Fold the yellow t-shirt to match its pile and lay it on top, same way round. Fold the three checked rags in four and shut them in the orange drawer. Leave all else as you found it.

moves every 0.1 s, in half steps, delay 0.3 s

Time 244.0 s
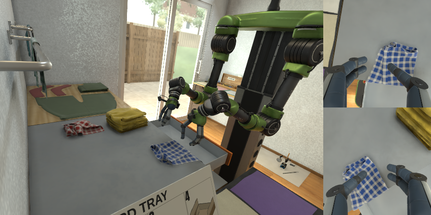C521 R511601472466593484482511598045t500468645i512530646m488531646e594583546 L542601429471593477437499577045t500532645i512470646m488469646e647582454

R528474534494474520500 L544474516488504516500
R530472535494474520500 L542474517487506518500
R526476533494476517500 L540476516488504516500
R518484523496484514500 L527484510
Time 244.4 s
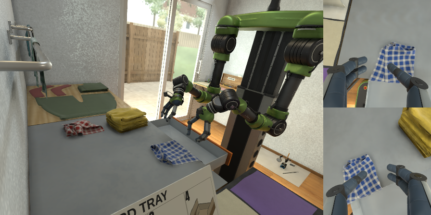C521 R515597478459587474466511593045t500468645i512530646m488531646e602582551 L549597432462587470439500579045t500532645i512470646m488469646e659583458

hold
hold
hold
hold
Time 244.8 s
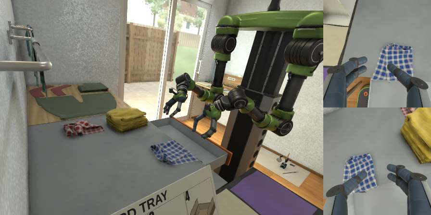C521 R519593482454582466453510588045t500468645i512530646m488531646e608582554 L555593434454582466440500580045t500532645i512470646m488469646e667582460

L502498501
B495498500
B484492500
B470485501
